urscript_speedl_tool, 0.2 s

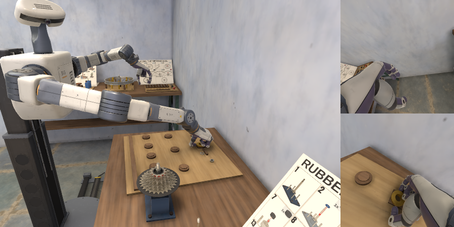R 150 516 877, -5 98 20, 97 0 23, 28, tips 16 17 106, 16 77 107, 6 43 74, -10 40 66, -21 39 59. L -171 290 1314, 1 100 -1, -81 1 -58, 55, tips 15 -12 124, 24 -82 125, 7 -82 125, -10 -40 66, -21 -39 59. Base. Camera 526, 0 36 93, 100 0 0

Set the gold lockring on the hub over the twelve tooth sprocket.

speedl(in_tool([0.000, 0.000, 0.000, 0.00, 0.00, 0.00]), a=5) # right
rq_move(184) # right
set_thumb([-0.001, 0.011, 0.001]) # right
set_index([0.000, -0.013, 0.000]) # right
set_middle([0.000, 0.000, 0.000]) # right
set_ring([0.000, 0.000, 0.000]) # right
set_little([0.000, 0.000, 0.000]) # right
speedl(in_tool([0.000, 0.000, 0.000, 0.00, 0.00, 0.00]), a=5) # left
rq_move(107) # left
set_thumb([0.000, 0.000, 0.000]) # left
set_index([0.000, 0.000, 0.000]) # left
set_middle([0.000, 0.000, 0.000]) # left
set_ring([0.000, 0.000, 0.000]) # left
set_little([0.000, 0.000, 0.000]) # left
set_base([0.000, 0.000, 0.00])
